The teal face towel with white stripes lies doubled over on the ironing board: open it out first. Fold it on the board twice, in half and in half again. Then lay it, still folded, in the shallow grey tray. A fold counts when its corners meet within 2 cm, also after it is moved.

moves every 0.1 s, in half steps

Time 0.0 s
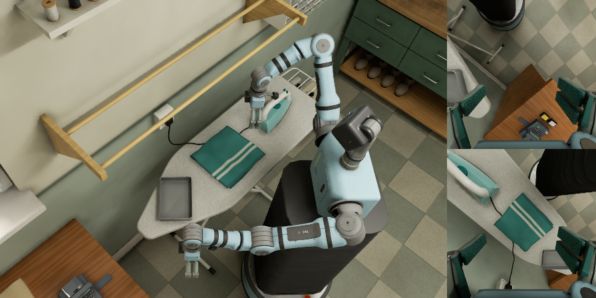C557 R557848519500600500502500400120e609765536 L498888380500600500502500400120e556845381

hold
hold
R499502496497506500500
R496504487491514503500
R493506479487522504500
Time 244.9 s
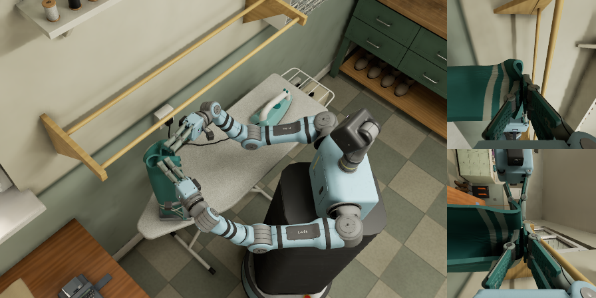C557 R479801446443486419508401512004e555851492 L474800428440496580502400497003e554842382

hold
hold
hold
hold
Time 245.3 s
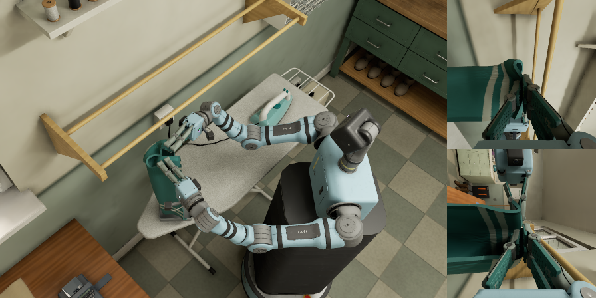C557 R479801446443486419508401512004e555851492 L474800428440496580502400497003e554842382

hold
hold
hold
hold
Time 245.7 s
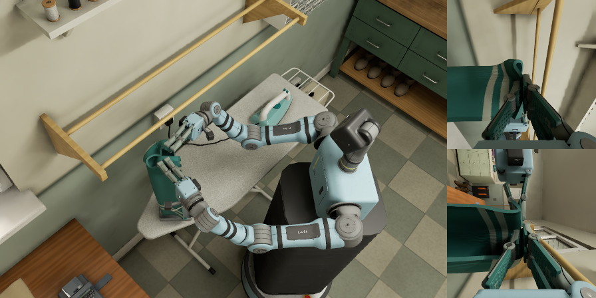C557 R479801446443486419508401512004e555851492 L474800428440496580502400497003e554842382

hold
hold
hold
hold
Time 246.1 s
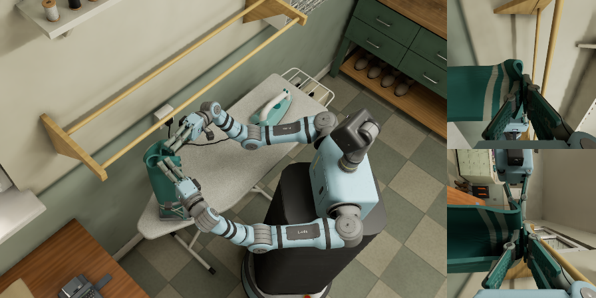C557 R479801446443486419508401512004e555851492 L474800428440496580502400497003e554842382

hold
hold
hold
hold
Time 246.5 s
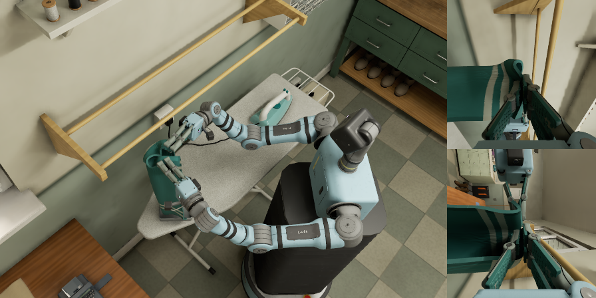C557 R478801446443486419508401512004e555851492 L474800428440496580502400497003e554842382

hold
hold
hold
hold
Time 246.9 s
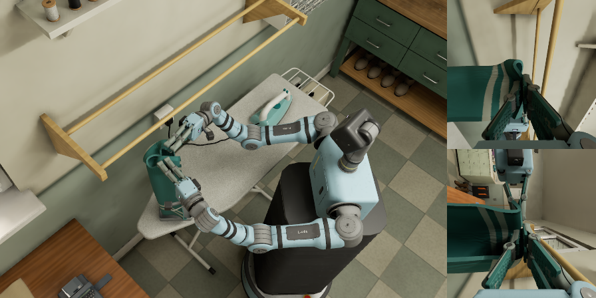C557 R479801446443486419508401512004e555851492 L474800428440496580502400497003e554842382

hold
R500502480 L500488483
R500504462500498500500 L498478466501498501500
R498504452 L498476455
R500502450500498500500 L500484453503498503500
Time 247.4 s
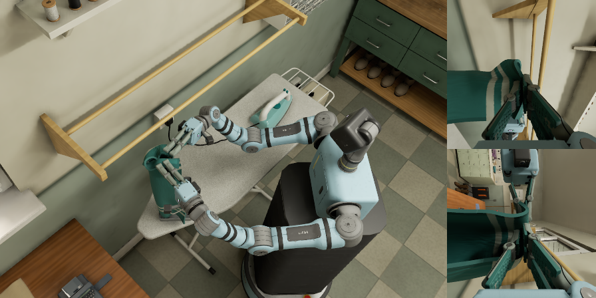C557 R478801441443486419507401512004e555851487 L474797423440496580502400497003e554839378

R501504452500498500500 L500490453
R501504455501496499500 L501494455501496501500
R501504458 L501498455
R503502456501496499500 L503502453
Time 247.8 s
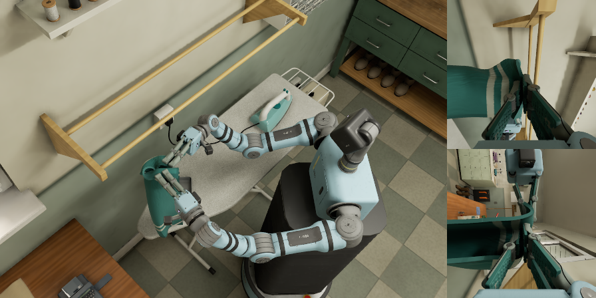C557 R478802431445487418507401512004e555850480 L474796413438495579503400496003e554838372

R503502453 L501502452500498500500
R501502452500496500500 L503502451
R503504453 L503500451501498501500
R502504459501496499500 L501502455501498501500
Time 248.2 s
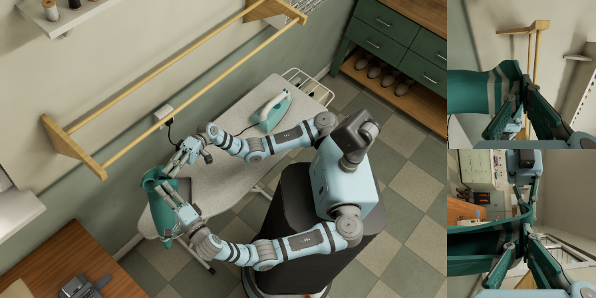C557 R478803420447487416506401512004e555848474 L474796402438495578503400496003e556838366

R502502473 L501500472
R502500490
L501498501
hold
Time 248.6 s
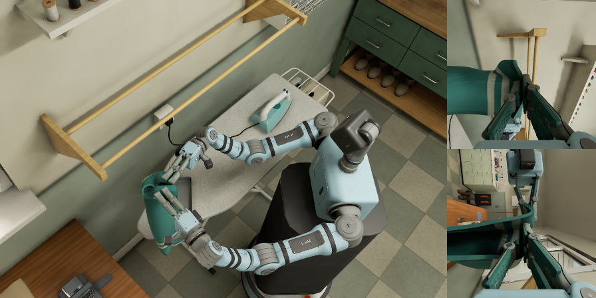C557 R478803416448488415505401511004e555847472 L474796398437495577503400496003e556838363

hold
hold
hold
hold
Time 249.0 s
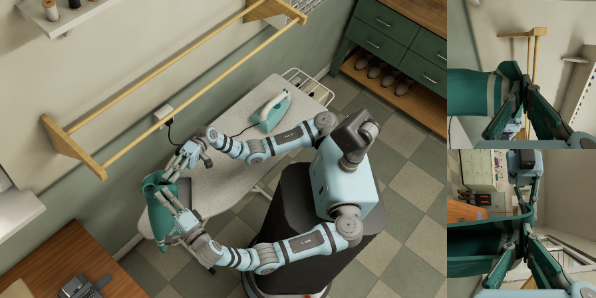C557 R478803416448488415505401511004e555847472 L474797398437495577503400496003e556838363

hold
hold
hold
hold
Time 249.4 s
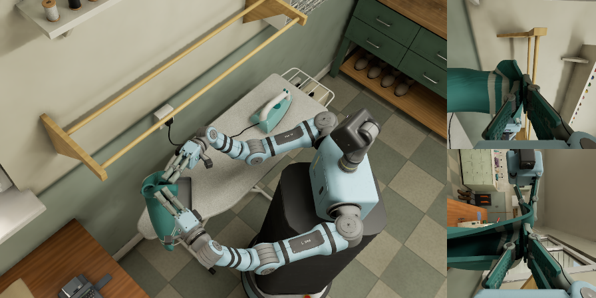C557 R478803416448488415505401511004e555847472 L474796399437495577503400496003e556838363

hold
hold
hold
hold
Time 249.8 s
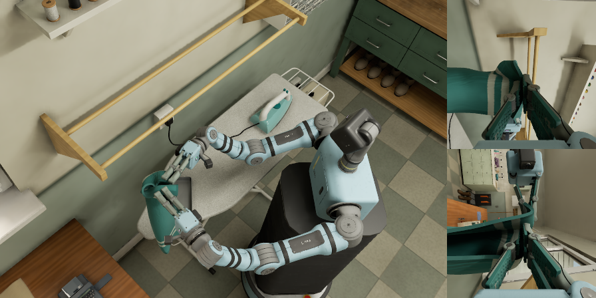C557 R478803416448488415505401511004e555847472 L474796398437495577503400496003e556838363

hold
hold
hold
hold
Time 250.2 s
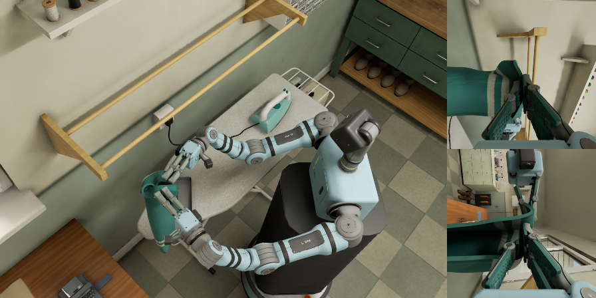C557 R478803416448488415505401511004e555847472 L474796398437495577503400496003e556838363

hold
hold
hold
hold
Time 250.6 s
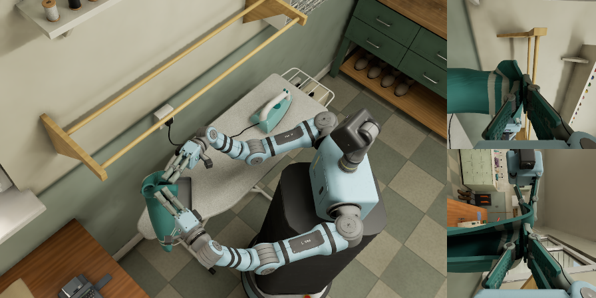C557 R478803416448488415505401511004e555847472 L474796398437495577503400496003e556838363

hold
hold
hold
hold
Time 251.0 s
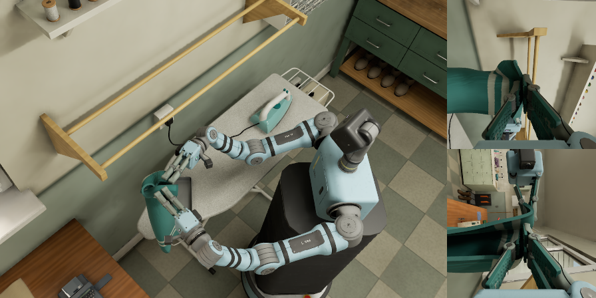C557 R478803416448488415505401511004e555847472 L474796398437495577503400496003e556838363

hold
hold
hold
hold
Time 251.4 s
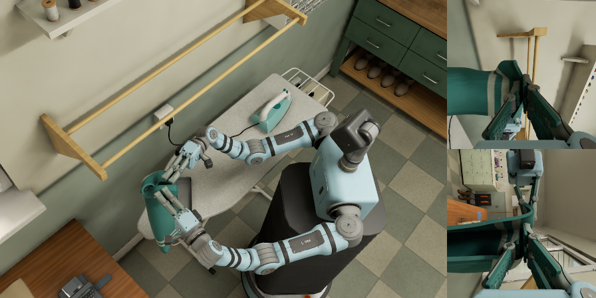C557 R478803416448488415505401511004e555847472 L474796398437495577503400496003e556838363

hold
hold
hold
hold
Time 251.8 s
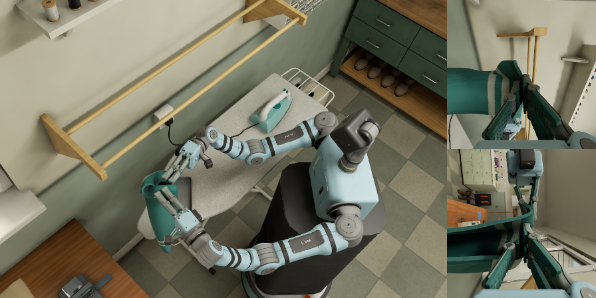C557 R478803416448488415505401511004e555847472 L474796398437495577503400496003e556838363

hold
hold
hold
hold
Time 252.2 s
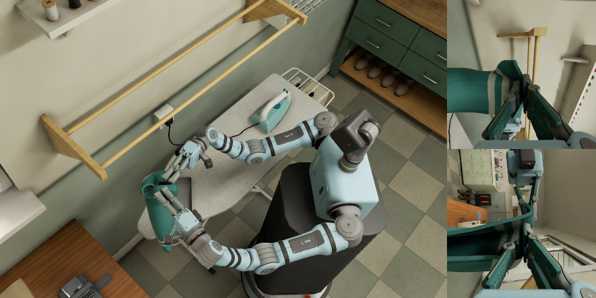C557 R478803416448488415505401511004e555847472 L474796398437495577503400496003e556838363

hold
hold
hold
hold
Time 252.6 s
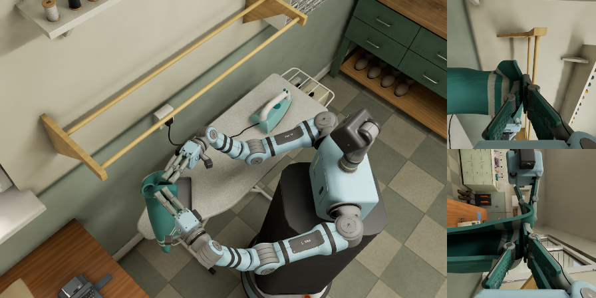C557 R478803416448488415505401511004e555847472 L474796398437495577503400496003e556838363

hold
hold
hold
hold
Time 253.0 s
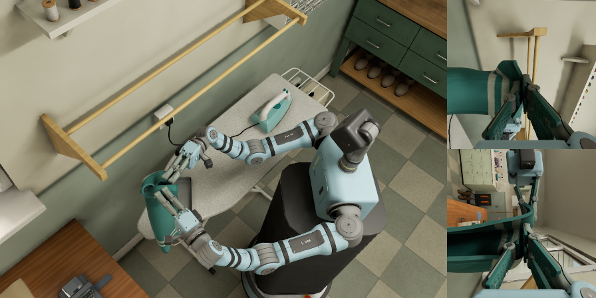C557 R478803416448488415505401511004e555847472 L474796398437495577503400496003e556838363

hold
hold
hold
R504500502500502500500 L497500503
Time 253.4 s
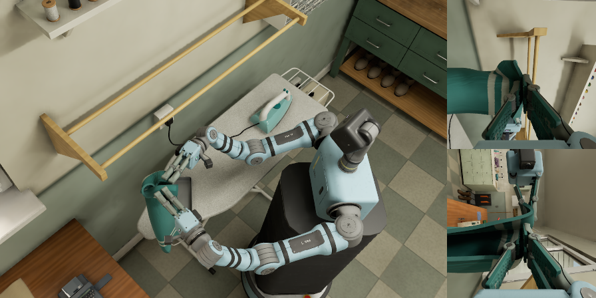C557 R478803416448488415505401511004e555847472 L474796398437495577503400496003e556838363

R506500503500504500500 L494502506500504500500
R507500504 L494502508
R506500503499504501500 L496502507500504500500
R507500502 L494502506500504500500
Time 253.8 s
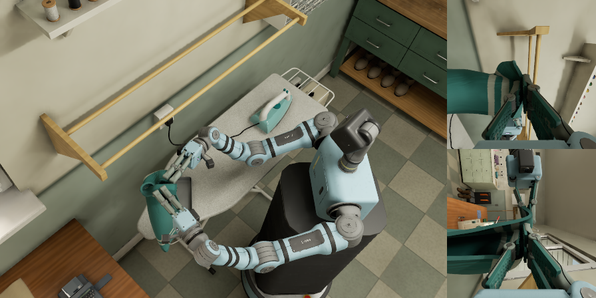C557 R479803417446488417506401511004e556849471 L473797400439495579503400496003e556836364

R507500502501504501500 L494502506501504501500
R507500502501504501500 L494502506501504501500
R508500503500504500500 L494500506500504500500
R508500503500504500500 L493500507500504500500
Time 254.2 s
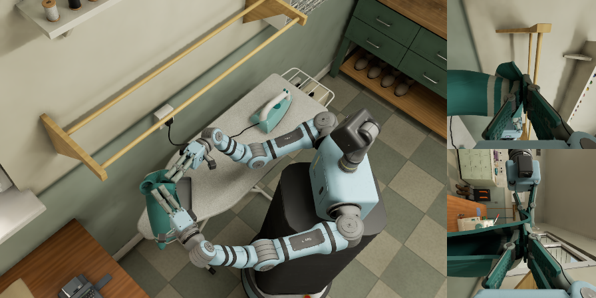C557 R481804418443487419507401511004e557851470 L472798401442495581503400496003e555833365

R508500503 L496502507500504500500
R504500502500502500500 L498500504
hold
L500500500
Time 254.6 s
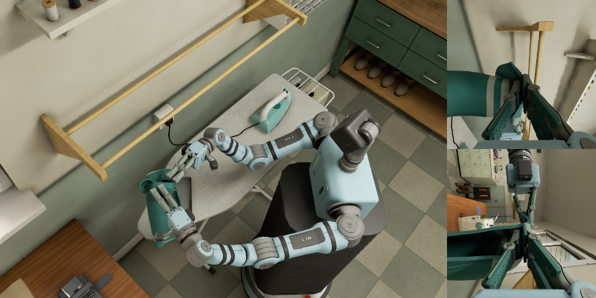C557 R482804418442488420507401510004e558853470 L471798402443495582503400496003e555830366

hold
hold
hold
hold
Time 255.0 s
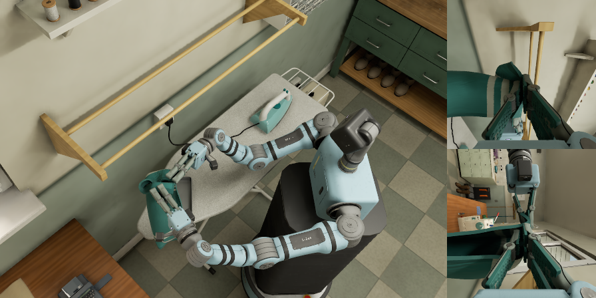C557 R482804418442488420507401510004e558852470 L471798402443495582503400496003e555830366

hold
hold
hold
hold
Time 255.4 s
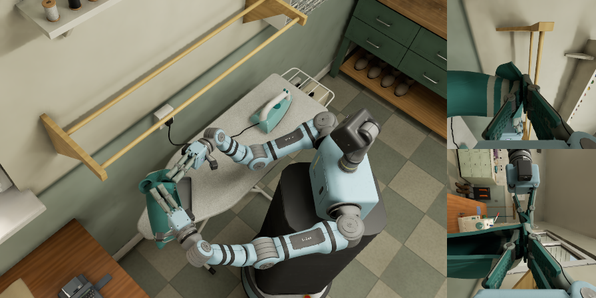C557 R482804418442488420507401510004e558852470 L471798402443495582503400496003e555830366

hold
hold
hold
hold
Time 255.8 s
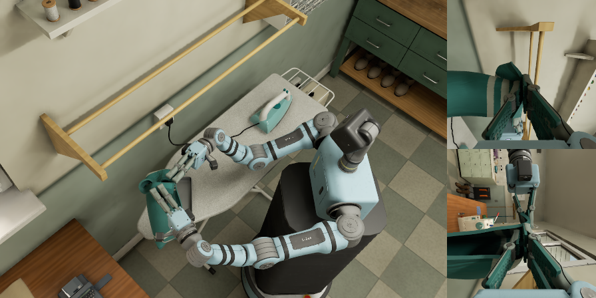C557 R482804418442488420507401510004e558852470 L471798402443495582503400496003e555830366

hold
hold
hold
hold
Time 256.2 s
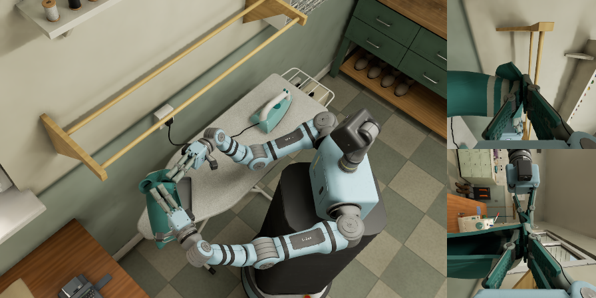C557 R482804418442488420507401510004e558852470 L471798402443495582503400496003e555830366

hold
hold
hold
hold
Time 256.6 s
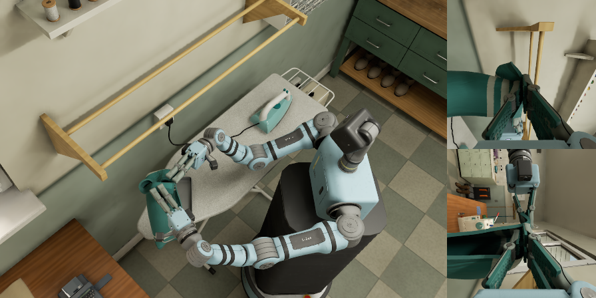C557 R482804418442488420507401510004e558852470 L471798402443495582503400496003e555830366

hold
hold
R500520508503498500500 L501520507499500499500
R498540516506498497500 L502540514497500497500
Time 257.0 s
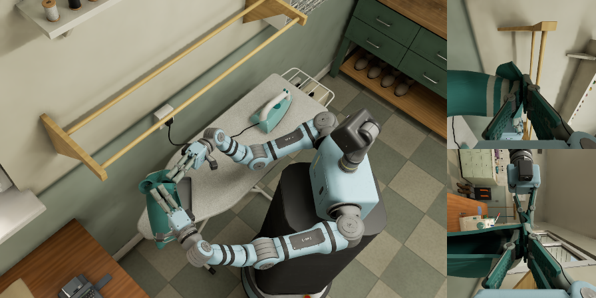C557 R482807419442489419507401509004e558853470 L471801402443496582502400497003e555832366

R498548521506498494500 L502548520496502498500
R497544523506498494500 L504544521496502498500
R498538527506498497500 L504540527497502497500
R501534533506498497500 L505534531497502497500
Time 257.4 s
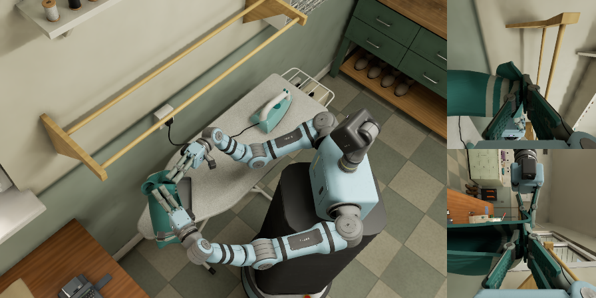C557 R481815424443494418504400505004e559858474 L471810407444499583500400499003e555839368

R502524540 L505526540
R502518545503500497500 L505520545497502500500
R502516551503502497500 L504516551499502499500
R500512552504502499500 L503512552499502499500
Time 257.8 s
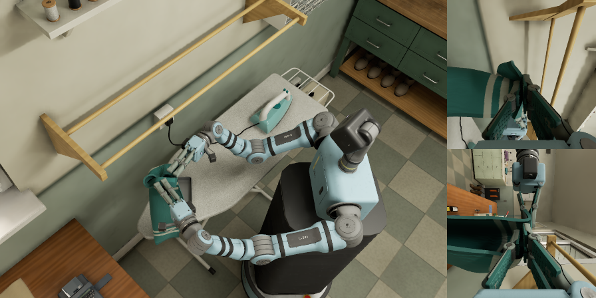C557 R481819432443496418502400503004e560861482 L472814415445501583499400501003e556843373

R500510552 L503510552499502499500
R502510551501500499500 L503510552499504499500
R502512551503500497500 L504512551
R502512551 L504514551497502500500
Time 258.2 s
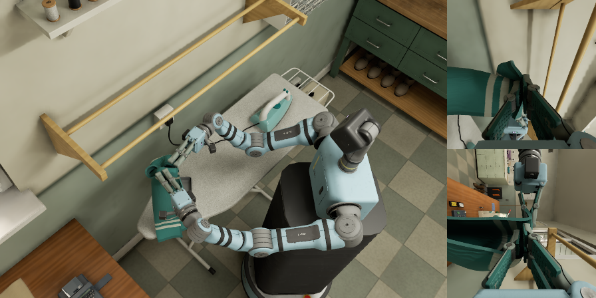C557 R481821443442498418501400501004e560862490 L472816426446502584499400502003e555845380

R502514551504502499500 L504514551497502500500
R503514552 L504514551499502499500
R502516551503500497500 L504516551499502499500
R503516550503500497500 L506518550499504499500
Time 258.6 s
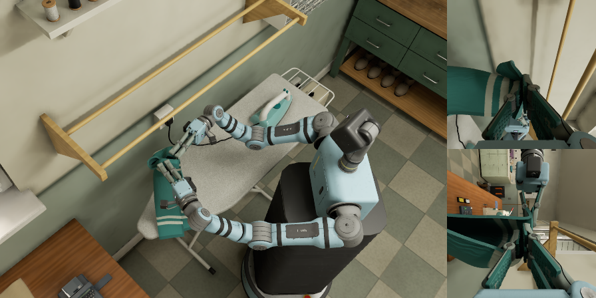C557 R482825455442501419499400499004e561863499 L473820438448504585498400503003e556846387

R503518550504500499500 L503520550499504499500
R503518550504500499500 L504520548499504499500
R503520550503500497500 L504520548
R504518548503500497500 L504520548497502497500
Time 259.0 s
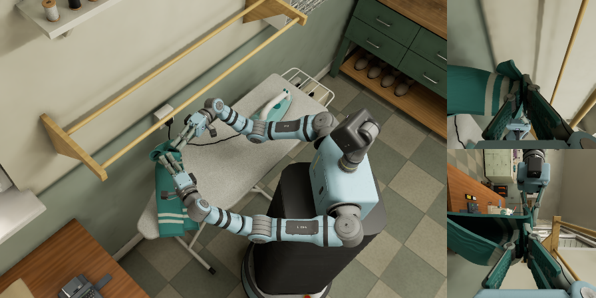C557 R482829466442504419498400496004e564863508 L473824449450505586497400504003e557847393

R504518548504500499500 L504520548497504497500
R502516545504500499500 L505518545
R501512530 L504512530
R501504510501500499500
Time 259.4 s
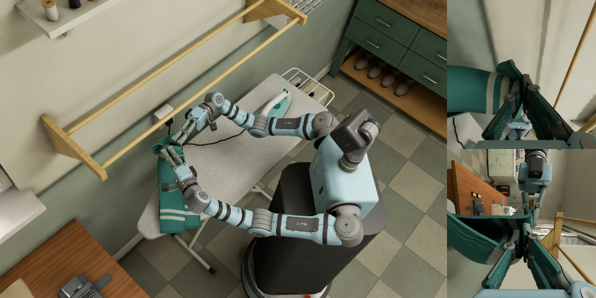C557 R483832473442506419497400494004e566862514 L474827456451506587496400505003e557847398

hold
hold
hold
hold
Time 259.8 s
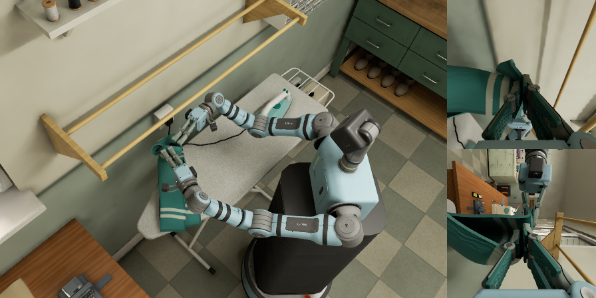C557 R483832473442507419497400494004e566862515 L474827456451506587496400505003e557847398

hold
L501498501497500500500
hold
hold
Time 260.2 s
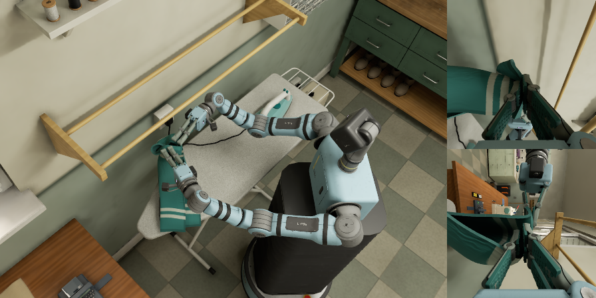C557 R483832473442507419497400494004e566862515 L474827456451507587496400506003e557846398

hold
hold
hold
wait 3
R493490481499502501500 L502492479501498501500
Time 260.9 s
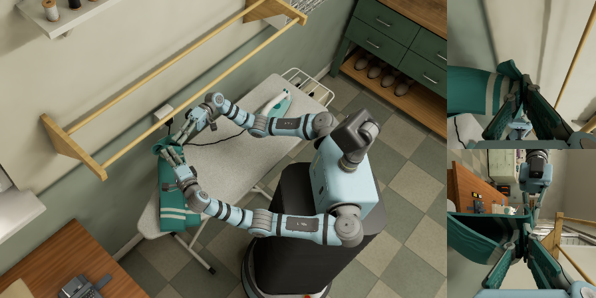C557 R483832473442507419497400494004e566862515 L474827456451507587496400506003e557846398

R487482463 L504484460
R484478452497504503500 L504478449501498501500
R486478453497506503500 L504478449501496501500
R486478453496506501500 L505478451503496503500
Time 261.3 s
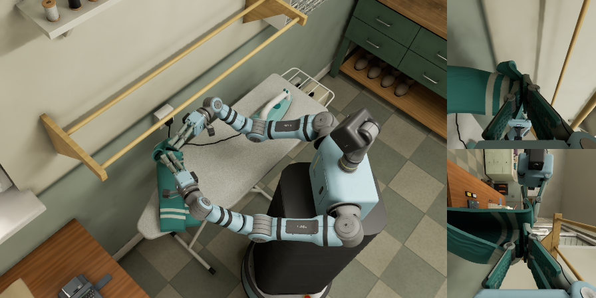C557 R480829466440505420498400496004e563862507 L475824449449506586497400505003e557848393

R486478456496504501500 L505480453501496501500
R488480456496504501500 L503482453501496501500
R490482454497504503500 L504484452
R491484450497502503500 L504486449504498502500
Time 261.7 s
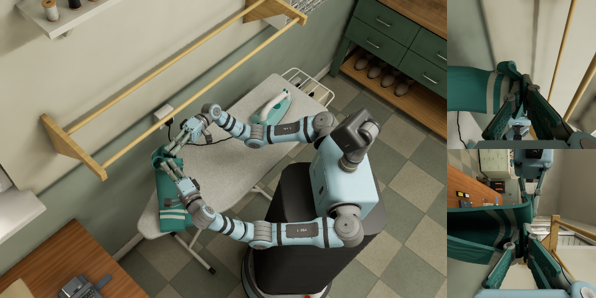C557 R477824456438502422499400499004e560861499 L476820438446505584498400504003e557850387

R493484449497502503500 L504486446504498502500
R496486449497502503500 L503488448503498503500
R497486450497502503500 L504490449503498503500
R497488450496502501500 L505492451503496503500
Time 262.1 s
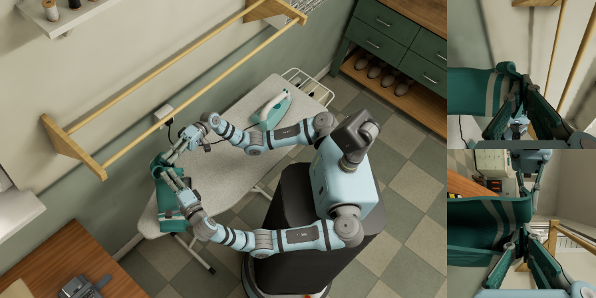C557 R475822446437499422501400501004e559860490 L476818428445503584499400502003e557851380

R495488455496502501500 L504492455
R498492472 L504494472
L500496489
hold
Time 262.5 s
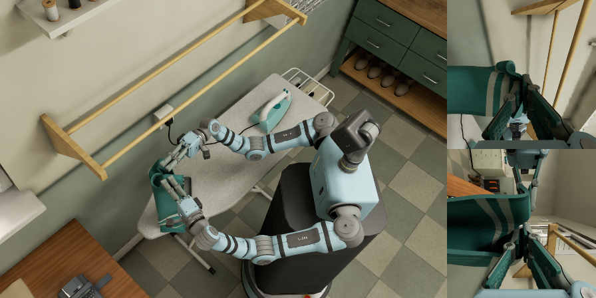C557 R475820438436497423501400503004e559859485 L477817420444501583500400501003e558851376

hold
hold
hold
hold
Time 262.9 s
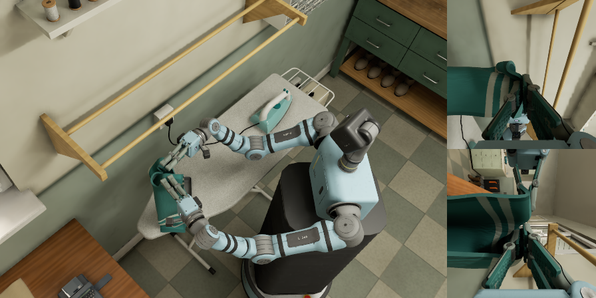C557 R475820439436497423501400503004e559859485 L477816420444501583500400501003e558851376

L501500499501500501500
hold
hold
hold
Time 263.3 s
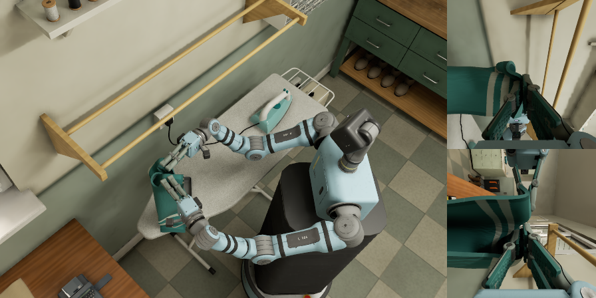C557 R475820439436497423501400503004e559859485 L477817420444501583500400501003e558851376

hold
hold
R501500499
hold
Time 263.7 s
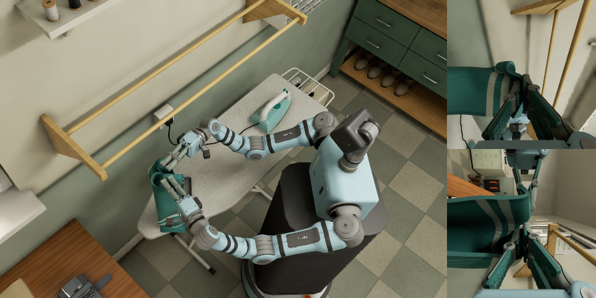C557 R475820439436497423501400503004e559859485 L477817420444501583500400501003e558851376

hold
hold
hold
hold
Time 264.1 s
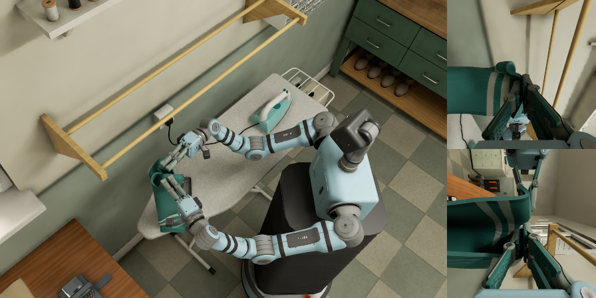C557 R475820439436497423501400503004e559859485 L477817420444501583500400501003e558851376

hold
hold
R502482493499500501500 L500482492
R500466486497500503500 L502466484503498500500
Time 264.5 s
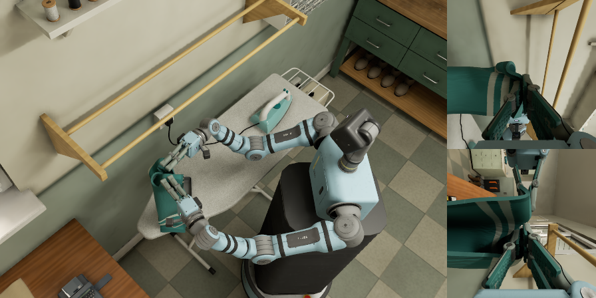C557 R475819438436496423502400503004e558859484 L477815420444501583500400501003e558851375

R502456482496500504500 L502458479
R503458480496500504500 L502458479503500503500
R505460479496500504500 L502462479503500503500
R503462477496500504500 L502466476504498502500
